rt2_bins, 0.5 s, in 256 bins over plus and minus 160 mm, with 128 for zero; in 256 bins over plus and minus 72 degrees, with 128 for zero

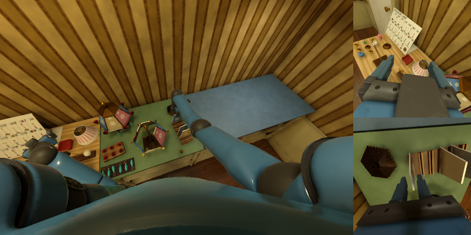R 636 -40 144, 0 0 -100, -93 -37 0, 28. L 349 648 386, 47 76 -46, 85 -52 1, 94. Base. Camera 100 -4 934, 54 -3 -84, -6 -100 0

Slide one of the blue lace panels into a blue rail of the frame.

0 128 128 128 128 128 128 255 128 128 128 128 128 128 0 128 128 128
